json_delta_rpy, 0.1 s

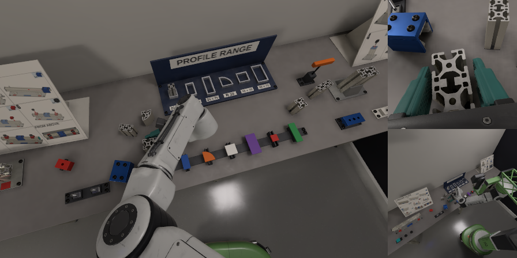R 680 343 38, -11 83 -55, 99 13 0, 55. Base. Camera 498 193 654, 36 -1 -93, -4 -100 0

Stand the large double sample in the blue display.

{"arm": {"grip": 0.27}}
